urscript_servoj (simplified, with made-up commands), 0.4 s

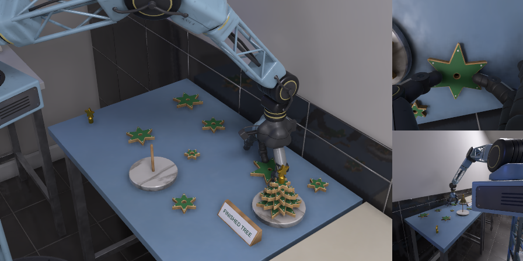R joints 63 66 28 83 -41 42 -73, 600 -539 17, 0 0 -100, 57 82 -1, 54, tips 0 -40 164, 30 112 166, 0 37 168, -30 112 166. Torso joints 627. Camera -445 -1141 971, 63 53 -57, 64 -77 -1
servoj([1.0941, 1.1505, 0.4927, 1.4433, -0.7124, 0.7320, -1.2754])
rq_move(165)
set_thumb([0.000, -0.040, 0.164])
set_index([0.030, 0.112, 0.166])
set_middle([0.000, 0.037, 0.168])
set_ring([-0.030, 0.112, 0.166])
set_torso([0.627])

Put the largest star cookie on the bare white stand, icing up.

servoj([1.0965, 1.1439, 0.4959, 1.4454, -0.7088, 0.7367, -1.2782])
rq_move(190)
set_thumb([0.000, -0.037, 0.164])
set_index([0.030, 0.108, 0.169])
set_middle([0.000, 0.033, 0.167])
set_ring([-0.030, 0.108, 0.169])
